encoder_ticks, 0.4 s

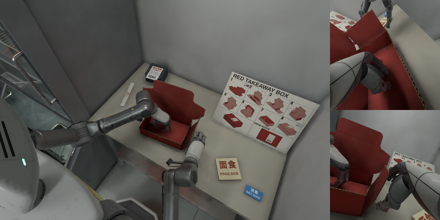R joints -6 15 -26 115 -16 -36 48, 568 -158 894, 51 31 -80, 85 -9 51, 74, tips 11 6 134, 25 96 136, 6 98 135, -11 98 131. L joints 29 14 -33 93 42 -81 -28, 590 44 821, -4 12 -99, -31 94 13, 22, tips 16 -32 134, 25 -70 135, 6 -70 135, -12 -70 132. Torso joints 811. Base. Camera 119 -300 1827, 48 32 -82, 53 -85 -2
1983,2220,1752,3355,1864,1636,2593,74,11,6,134,25,96,136,6,98,135,-11,98,131,2374,2203,1673,3103,2526,1129,1731,22,16,-32,134,25,-70,135,6,-70,135,-12,-70,132,811,0,0,2048

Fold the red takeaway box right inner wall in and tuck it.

2006,2238,1753,3311,1898,1715,2591,46,14,22,134,24,84,136,6,80,135,-11,81,131,2372,2201,1663,3087,2521,1132,1726,30,16,-32,134,29,-87,138,6,-69,136,-12,-70,132,810,0,0,2048
